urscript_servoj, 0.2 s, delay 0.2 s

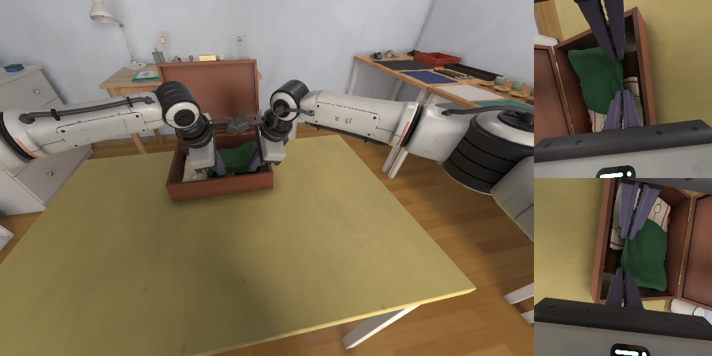R joints 92 12 -92 69 -93 60 -45, 625 45 58, 34 35 -88, 90 16 41, 5. L joints 94 34 -93 91 74 -72 -21, 608 134 58, 42 -8 -90, -90 -16 -41, 4. Torso joints 215. Base. Head 0 42. Camera 154 0 431, 74 0 -67, 0 -100 0
servoj([1.6068, 0.2046, -1.6142, 1.1964, -1.6290, 1.0556, -0.7912]) # right
rq_move(246) # right
servoj([1.6364, 0.5852, -1.6250, 1.5834, 1.2899, -1.2522, -0.3711]) # left
rq_move(247) # left
set_torso([0.215])
set_base([0.000, 0.000, 0.0000])
set_head([-0.0008, 0.7313])

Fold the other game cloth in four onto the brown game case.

servoj([1.6019, 0.2129, -1.6197, 1.2149, -1.6376, 1.0492, -0.7783]) # right
rq_move(242) # right
servoj([1.6303, 0.5901, -1.6275, 1.5980, 1.2835, -1.2504, -0.3600]) # left
rq_move(255) # left
set_base([0.000, 0.000, 0.0001])
